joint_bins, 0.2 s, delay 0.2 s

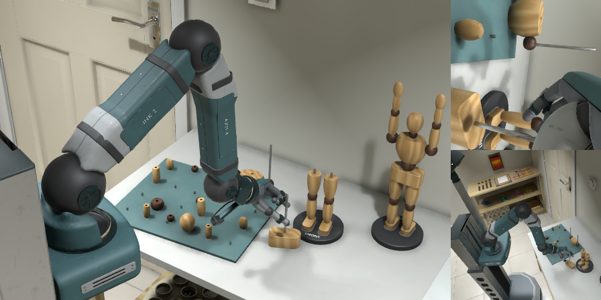R joints -3 50 126 -54 -61, 590 7 99, 55 -50 -67, 68 74 1, 34, tips 15 13 124, 15 81 125, 6 44 75. Torso joints 626. Camera -395 -1052 1194, 51 67 -54, 80 -60 0

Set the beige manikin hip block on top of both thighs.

128 130 127 127 128 92 128 128 128 128 128 128 128 128 128 128
